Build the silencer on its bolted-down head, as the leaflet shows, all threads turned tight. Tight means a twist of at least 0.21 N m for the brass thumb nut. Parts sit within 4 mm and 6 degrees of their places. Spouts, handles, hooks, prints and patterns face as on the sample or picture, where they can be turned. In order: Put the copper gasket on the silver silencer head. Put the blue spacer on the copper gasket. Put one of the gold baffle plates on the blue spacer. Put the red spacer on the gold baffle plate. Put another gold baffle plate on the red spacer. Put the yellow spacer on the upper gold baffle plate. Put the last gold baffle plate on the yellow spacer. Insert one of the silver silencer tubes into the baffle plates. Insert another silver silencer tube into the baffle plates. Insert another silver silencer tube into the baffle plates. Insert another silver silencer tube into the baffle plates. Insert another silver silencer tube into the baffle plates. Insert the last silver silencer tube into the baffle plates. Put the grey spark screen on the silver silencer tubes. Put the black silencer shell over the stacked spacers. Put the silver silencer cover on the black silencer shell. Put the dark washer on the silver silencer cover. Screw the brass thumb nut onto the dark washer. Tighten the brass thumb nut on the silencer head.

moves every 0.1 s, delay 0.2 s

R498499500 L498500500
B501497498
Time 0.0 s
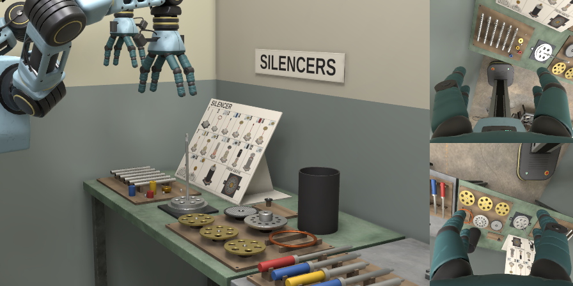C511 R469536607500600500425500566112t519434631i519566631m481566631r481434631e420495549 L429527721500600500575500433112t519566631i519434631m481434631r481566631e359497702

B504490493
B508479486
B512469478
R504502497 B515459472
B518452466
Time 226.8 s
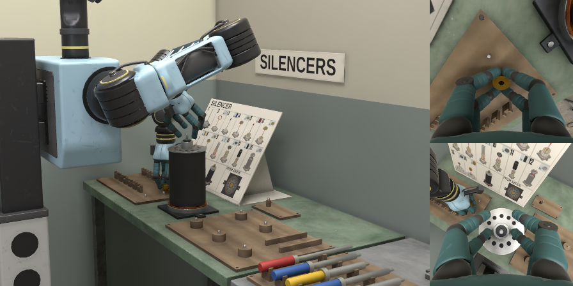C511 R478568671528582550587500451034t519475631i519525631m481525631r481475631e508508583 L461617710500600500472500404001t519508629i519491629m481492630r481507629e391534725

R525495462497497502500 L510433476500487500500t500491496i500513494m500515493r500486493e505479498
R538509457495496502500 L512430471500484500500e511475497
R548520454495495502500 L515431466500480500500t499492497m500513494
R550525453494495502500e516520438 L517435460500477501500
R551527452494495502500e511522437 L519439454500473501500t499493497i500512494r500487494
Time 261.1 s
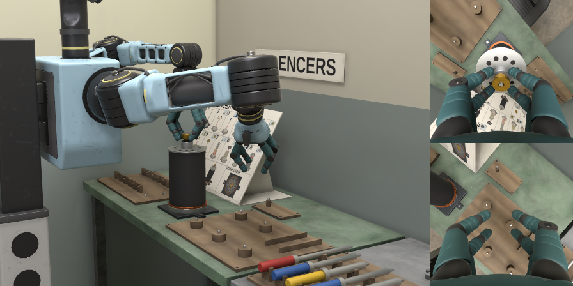C511 R523585627514591540594500466034t519475631i519525631m481525631r481475631e514525529 L478574670500600500401500511022t518519631i519481631m481481631r481519631e418520718

L499499499500428500500
L499499500500428500500e499492498
L499499500500428500500
L498500500500428500500
L499500500500428500500e499490497
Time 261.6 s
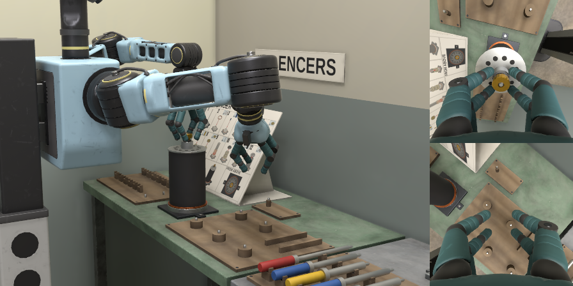C511 R523585627514591540594500466034t519475631i519525631m481525631r481475631e514525529 L478574670500600500439500421022t518519631i519481631m481481631r481519631e418516717

L499500500500427500500
L499499500501433500500
L499499499501444500500
L499499499500461500500
hold
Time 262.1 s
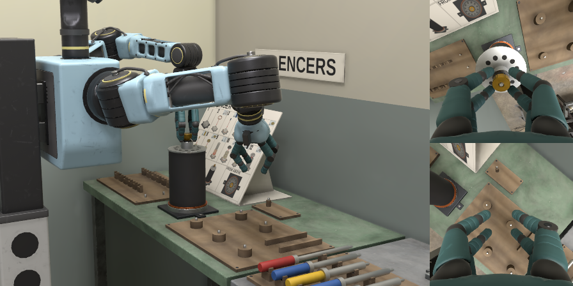C511 R523585627514591540594500466034t519475631i519525631m481525631r481475631e514525529 L478574670500600500534500406022t518519631i519481631m481481631r481519631e417513716

L498500500500491500500
hold
hold
hold
L500499500500501500500t500495500i500505500m500505500r500495500
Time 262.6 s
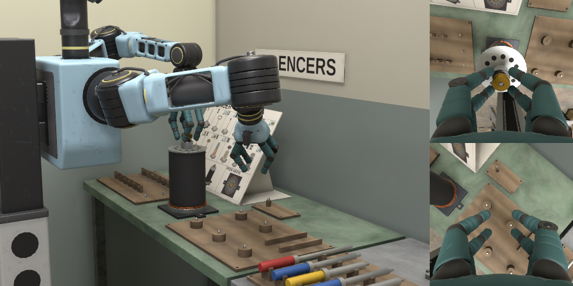C511 R523585627514591540594500466034t519475631i519525631m481525631r481475631e514525529 L478574670500600500558500418022t518519631i519481631m481481631r481519631e417513716

L500499500500502500500
Lt500495500i500505500m500505500r500495500
L499499500500504499500t500495500i500505500m500505500r500495500
L499500500500513499500t500496500i500505500m500505500r500495500
L499500500500525500500t500496499i500506498m500506498r500494498e501501500
L499500500500542500500t500487494i500519491m500520491r500480491
